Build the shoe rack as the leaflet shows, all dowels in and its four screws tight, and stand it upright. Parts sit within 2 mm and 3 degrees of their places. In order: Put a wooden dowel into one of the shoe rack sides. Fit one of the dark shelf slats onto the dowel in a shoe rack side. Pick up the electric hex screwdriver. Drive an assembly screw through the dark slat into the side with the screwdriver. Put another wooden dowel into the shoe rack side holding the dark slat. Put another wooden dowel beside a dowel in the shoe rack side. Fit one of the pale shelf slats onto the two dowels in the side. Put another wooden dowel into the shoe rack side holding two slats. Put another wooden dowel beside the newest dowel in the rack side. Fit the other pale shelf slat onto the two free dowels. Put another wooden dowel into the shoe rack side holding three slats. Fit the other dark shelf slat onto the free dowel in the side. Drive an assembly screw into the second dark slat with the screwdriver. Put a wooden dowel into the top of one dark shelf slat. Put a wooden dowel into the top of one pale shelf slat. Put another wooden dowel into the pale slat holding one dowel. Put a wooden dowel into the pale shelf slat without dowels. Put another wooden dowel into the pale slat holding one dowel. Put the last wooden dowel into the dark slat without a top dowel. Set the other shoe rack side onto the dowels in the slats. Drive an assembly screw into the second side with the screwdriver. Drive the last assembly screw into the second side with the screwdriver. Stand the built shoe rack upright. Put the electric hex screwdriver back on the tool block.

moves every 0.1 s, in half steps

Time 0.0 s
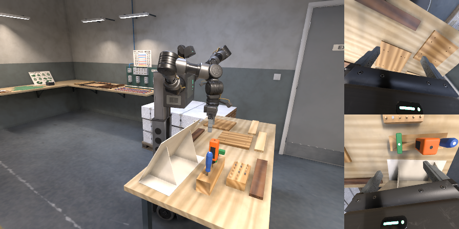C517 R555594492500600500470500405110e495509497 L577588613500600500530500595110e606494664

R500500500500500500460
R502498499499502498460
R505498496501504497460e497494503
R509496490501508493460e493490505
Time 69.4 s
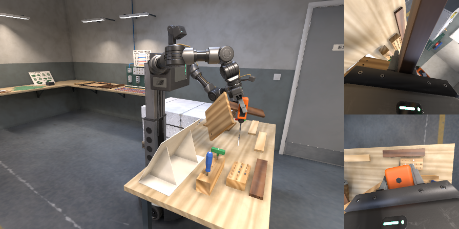C517 R593566481541590487470500405042e504500492 L615593554505561421543427446017e594581660

L510522503485476538500
L510524503483476537500
L510524503481476538500
L510522503480476536500
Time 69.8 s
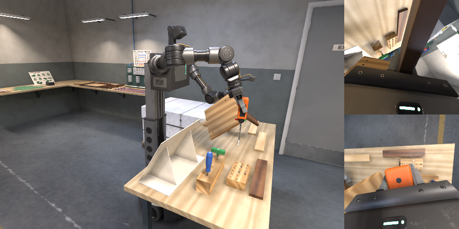C517 R593566481541590487470500405042e504500492 L618599554505554416567436463017e588587662

L510520503477476538500
L510516503476478536500
L512506504474480537500
L512492502473482535500
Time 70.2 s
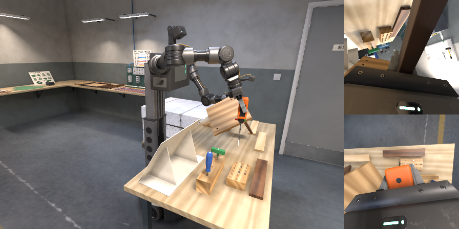C517 R593566481541590487470500405042e504500492 L620602554507544410583447481017e581594664

L513480501469482536500
L513470501469484534500
L514468503469486534500
L512470504469488534500
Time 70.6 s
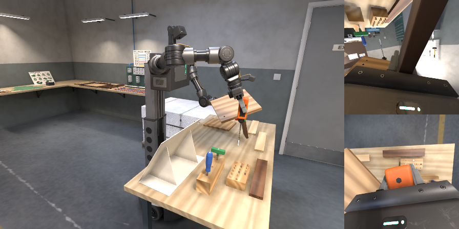C517 R593566481541590487470500405042e504500492 L624598554510525404595468501017e575597664

L512474504468490533500
L512476504469490530500
L512478502471494529500
L512480502475496528500
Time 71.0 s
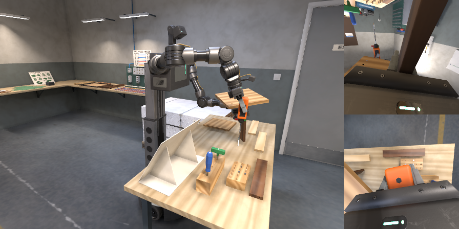C517 R593566481541590487470500405042e504500492 L627594554512507401599489511017e571598662

L510482503477498522500
L508486503480496519500
L503502503486498514500
L501518502490498508500
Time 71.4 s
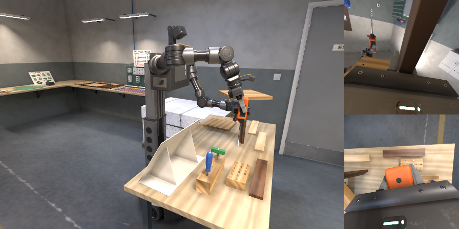C517 R594566481541590487470500405042e504500492 L628593554513498401599501513017e570598661

L499528503495500504500
L499526503
L499516503
L498508501
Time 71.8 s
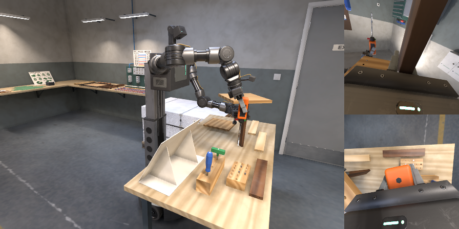C517 R594566481541590487470500405042e504500492 L629599554513497401599502513017e571598661

L498504501
L496502502
hold
hold
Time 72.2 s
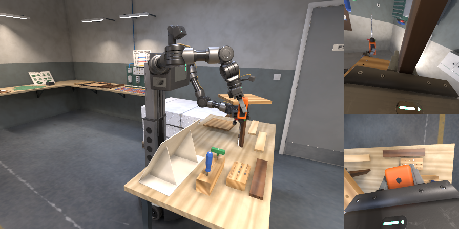C517 R593566481541590487470500405042e504500492 L628600554513497401599501513017e571598661

hold
R502488504
R504478509498498501500
R511460515498496501500
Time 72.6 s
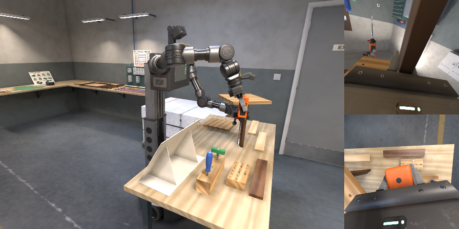C517 R594563481541590487471500404042e504499492 L628600554513497401599501513017e571598661

R517446521498494501500
R524426527497492503500
R529414534497488503500e533432534
R535404542497486503500e536414546
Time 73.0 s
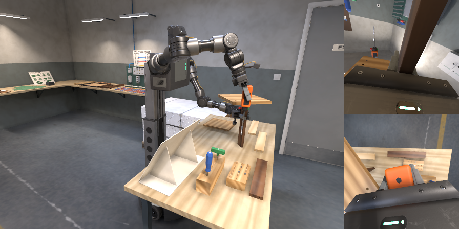C517 R599549487540591489477498403042e510491497 L628600554513497401599501513017e571598661

R537396548495486504500e540412555
R539394553495484504500e545414563
R541396557495482504500e547418572
R543400562497480503500e549428577
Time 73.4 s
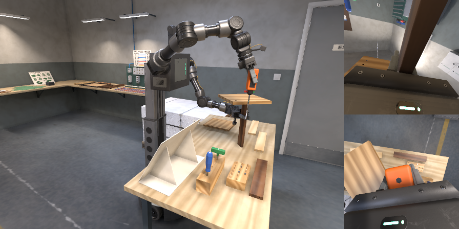C517 R607529497539592491489495401042e518474509 L628600554513497401599501513017e571598661

R543404569497480503500e548432584
R545410579496478502500e552438589
R546416585496476502500e551450594
R545430594496474502500e552466591
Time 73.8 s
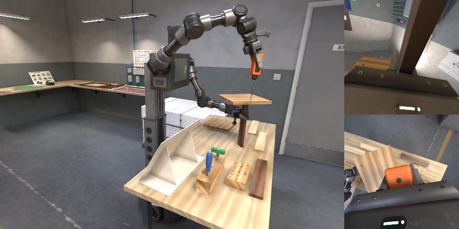C517 R616512512538592496505493400042e528462526 L628600554513497401599501513017e571598661

R544442601499472503500e548476591
R541458611501470502500
R537470617502470499500
R530486622504470498500
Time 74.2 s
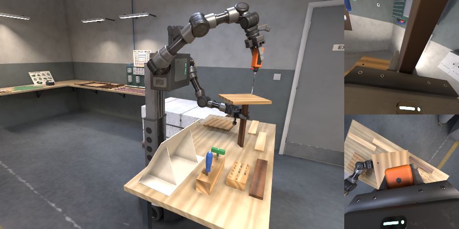C517 R625505535538592504525494403042e537458543 L628600554513497401599501513017e571597661

R525498624504468498500
R520510622506468498500
R515516621507470497500
R507518607509474496500
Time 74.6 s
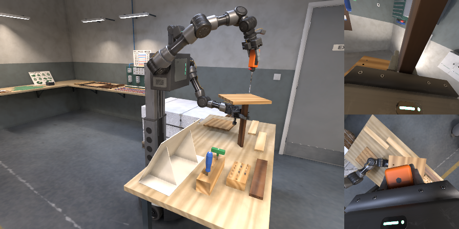C517 R629507559537592515545497411042e541459548 L628600554513497401599501513017e571597661

R501518592507478497500
R498512570507484497500
R497508551506488498500
R498504531504492498500e499500498
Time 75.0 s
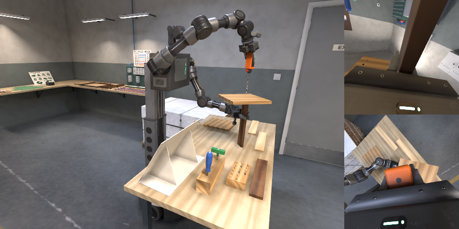C517 R629510571537590522554499416042e542461547 L628600554513497401599501513017e571597661

R498502520e498498501
R497500510502498499500e499498498
hold
hold
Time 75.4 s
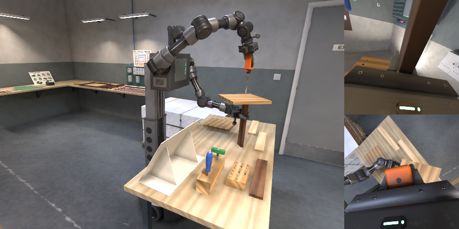C517 R629511574537590524556500417042e542461546 L628600554513497401599501513017e571598661

hold
R496504502498500501500
R495510504
R497512503
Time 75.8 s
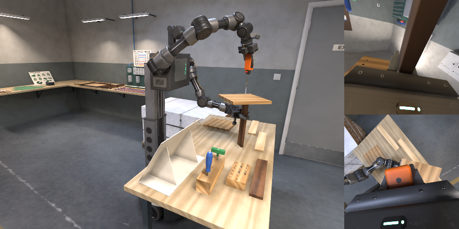C517 R629512574536590524556500417042e542461546 L628600554513497401599501513017e571598661

R498510501
R498510501
R496510502
R497508503501500502500
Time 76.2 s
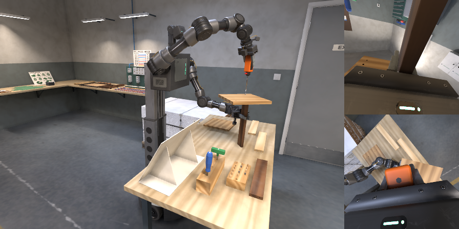C517 R629515574536590524556500417042e542463544 L628600554513497401599501513017e571598661

R499506503
hold
hold
hold
R496504502
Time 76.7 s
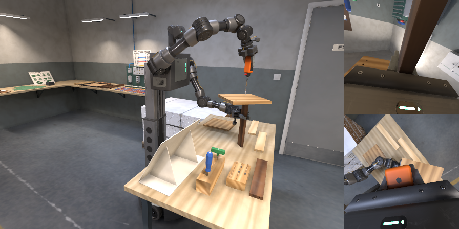C517 R629516574535590524556500417042e543463544 L628600554513497401599501513017e571598661

R498512501
R498522501
R498526501
R498522501
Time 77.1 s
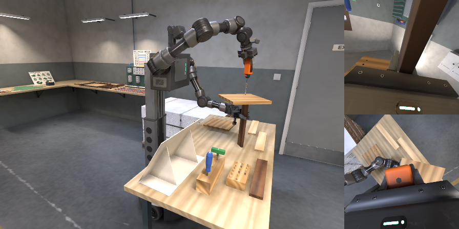C517 R629519574536590524556500417042e543465542 L628600554513497401599501513017e571597661

R498524501
R502526499
hold
R506528498 L504500500498498505500
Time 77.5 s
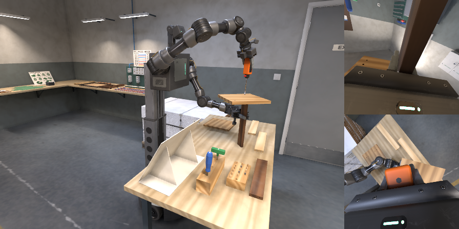C517 R628519574537590525556500417042e542466541 L628600554513496401599501513017e571597661

hold
R504528498
R506528498
R506530498
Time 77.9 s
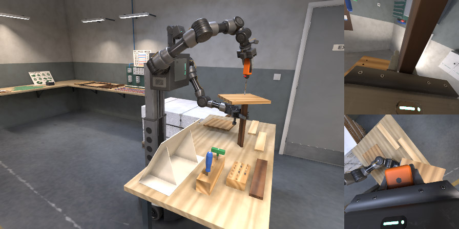C517 R628519574536590525556500417042e543466541 L628600554513496401599501513017e571597661

hold
R506530498
hold
R506530498
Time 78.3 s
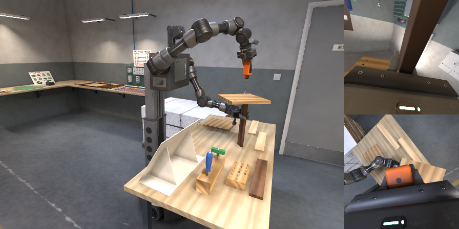C517 R628520574536590525557500418042e543466541 L628600554512496401599501512017e571597661

hold
hold
R505530496
hold
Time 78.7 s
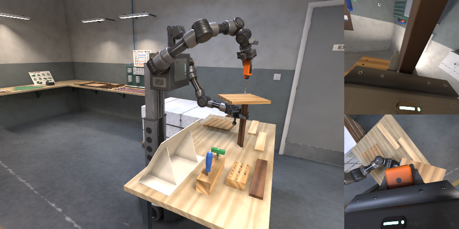C517 R628521574536590525557500418042e543467540 L628600554512496401599501512017e572597661

R506530498
hold
R506530498
hold
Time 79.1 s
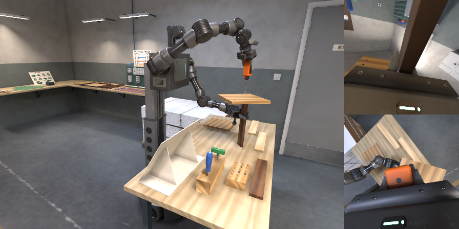C517 R628521574536590525557500418042e543467540 L628600554512496401599501512017e572597662

R505530496
hold
R505530496
hold
